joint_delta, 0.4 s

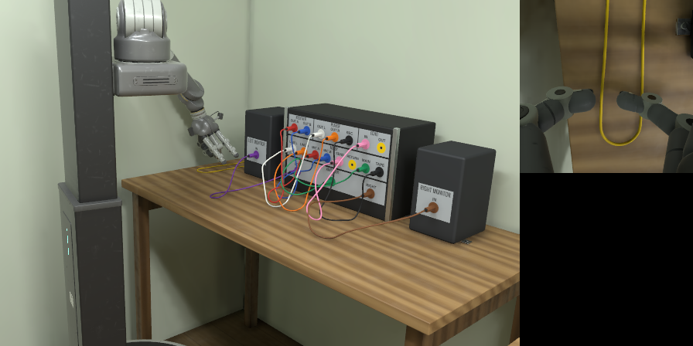R joints -79 85 -38 70 30 33 115, 506 511 45, 35 -4 -94, 12 -99 9, 23, tips 0 -24 157, 30 122 159, 0 22 160, -30 123 159. Torso joints 987. Camera -419 -1528 599, 47 84 -27, 88 -48 3

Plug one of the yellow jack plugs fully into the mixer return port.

R508548499454507498521499t500500501i500504496m500500500r500503497
